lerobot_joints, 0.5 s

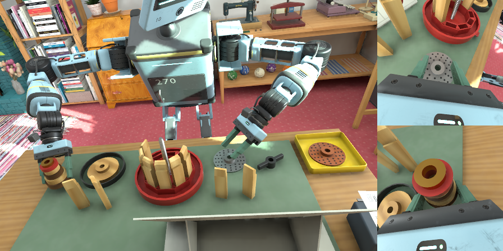R joints 136 74 -121 109 -118 29 36, 600 -381 57, 73 22 -65, 29 -96 0, 71. L joints 116 70 -96 115 -69 37 -34, 510 211 67, 31 -70 -64, -91 -41 0, 56. Torso joints 377. Base. Camera 1116 170 644, -79 -11 -60, -6 99 -12
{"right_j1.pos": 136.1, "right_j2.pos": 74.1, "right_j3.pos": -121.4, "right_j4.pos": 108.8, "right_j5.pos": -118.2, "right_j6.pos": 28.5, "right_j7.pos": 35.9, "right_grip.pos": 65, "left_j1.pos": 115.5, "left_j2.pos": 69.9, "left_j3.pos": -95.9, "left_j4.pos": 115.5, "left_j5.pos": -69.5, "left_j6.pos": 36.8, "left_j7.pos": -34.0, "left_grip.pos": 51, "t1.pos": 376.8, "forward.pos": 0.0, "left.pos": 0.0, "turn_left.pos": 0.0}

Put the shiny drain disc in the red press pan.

{"right_j1.pos": 136.2, "right_j2.pos": 74.2, "right_j3.pos": -121.4, "right_j4.pos": 109.0, "right_j5.pos": -118.2, "right_j6.pos": 28.6, "right_j7.pos": 35.9, "right_grip.pos": 56, "left_j1.pos": 113.5, "left_j2.pos": 69.7, "left_j3.pos": -96.3, "left_j4.pos": 115.0, "left_j5.pos": -70.0, "left_j6.pos": 35.0, "left_j7.pos": -35.4, "left_grip.pos": 51, "t1.pos": 376.8, "forward.pos": -0.1, "left.pos": -0.2, "turn_left.pos": 0.0}
